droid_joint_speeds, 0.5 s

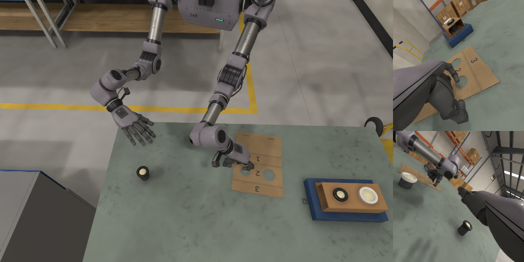R joints 38 1 84 53 -85 -50, 645 -100 1003, 19 38 -91, 40 82 42, 28, tips 55 104 74, 30 141 101, 5 153 102, -20 145 98, -44 120 88. L joints 51 -8 41 -41 -103 106, 625 302 923, 1 1 -100, 25 -97 -1, 27, tips 15 -17 108, 23 -75 110, 5 -43 74, -11 -40 66, -27 -38 60. Torso joints 470. Base. Camera 1045 270 1777, -52 -18 -83, -32 95 0

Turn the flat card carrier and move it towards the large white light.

[0.00, 0.00, 0.00, 0.00, 0.00, 0.00, 0.70, 0.000, 0.000, 0.000, 0.000, 0.000, 0.000, 0.000, 0.000, 0.000, 0.000, 0.000, 0.000, 0.000, 0.000, 0.000, 0.01, 0.01, -0.03, 0.03, -0.02, 0.04, 0.72, 0.000, 0.000, 0.000, 0.000, 0.000, 0.000, 0.000, 0.000, 0.000, 0.000, 0.000, 0.000, 0.000, 0.000, 0.000, 0.000, 0.000, 0.000, 0.000]
